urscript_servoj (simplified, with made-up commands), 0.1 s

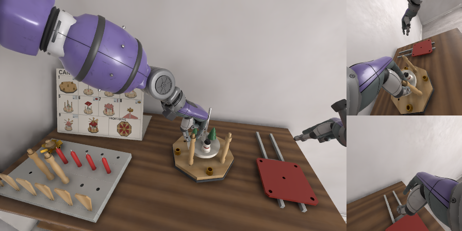R joints 131 72 -117 108 -139 47 -59, 598 -339 973, 44 39 -81, 66 -75 0, 22, tips 15 21 125, 15 73 126, 6 43 74, -10 40 66. L joints 150 20 -140 98 -45 17 163, 537 6 972, 0 0 -100, -51 86 0, 7, tips 15 -31 124, 16 -60 125, 7 -45 63, -11 -43 56. Torso joints 418. Base. Head 9 36. Camera 177 13 1314, 80 12 -59, 15 -99 0
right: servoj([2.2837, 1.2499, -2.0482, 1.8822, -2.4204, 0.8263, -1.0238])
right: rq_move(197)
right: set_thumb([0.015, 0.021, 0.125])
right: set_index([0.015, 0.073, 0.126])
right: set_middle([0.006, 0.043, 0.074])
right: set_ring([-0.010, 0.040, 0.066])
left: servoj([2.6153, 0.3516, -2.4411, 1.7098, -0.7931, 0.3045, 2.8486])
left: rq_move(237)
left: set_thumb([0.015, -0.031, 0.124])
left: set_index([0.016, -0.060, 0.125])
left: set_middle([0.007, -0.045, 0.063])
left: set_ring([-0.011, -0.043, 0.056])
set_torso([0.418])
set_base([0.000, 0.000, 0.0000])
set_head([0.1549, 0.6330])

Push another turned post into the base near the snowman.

right: set_index([0.015, 0.073, 0.125])
left: servoj([2.6084, 0.3480, -2.4458, 1.7088, -0.7952, 0.2953, 2.8479])
left: rq_move(255)
left: set_thumb([0.016, -0.041, 0.121])
left: set_index([0.017, -0.050, 0.122])
set_base([0.000, 0.000, -0.0003])
